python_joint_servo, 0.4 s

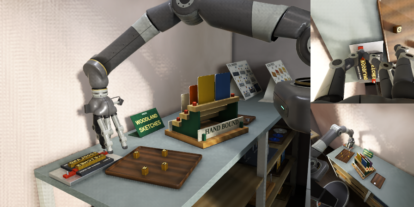R joints 19 64 19 63 -38 65 -163, 758 -119 953, 1 0 -100, -83 56 -1, 0, tips 0 -11 176, 30 98 175, 0 11 179, -30 96 176. Torso joints 899. Base. Camera 293 763 1297, 27 -94 -21, -96 -26 -5
arm.servo_j([0.338, 1.123, 0.326, 1.093, -0.664, 1.132, -2.842])
arm.gripper.move(0.000)
arm.move_thumb(0.000, -0.011, 0.176)
arm.move_index(0.030, 0.098, 0.175)
arm.move_middle(0.000, 0.011, 0.179)
arm.move_ring(-0.030, 0.096, 0.176)
torso.move(0.899)
base.move(0.000, 0.000, 0.000)

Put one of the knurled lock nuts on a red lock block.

arm.servo_j([0.343, 1.129, 0.325, 1.101, -0.663, 1.117, -2.838])
arm.move_thumb(0.000, -0.001, 0.172)
arm.move_middle(0.000, -0.006, 0.172)
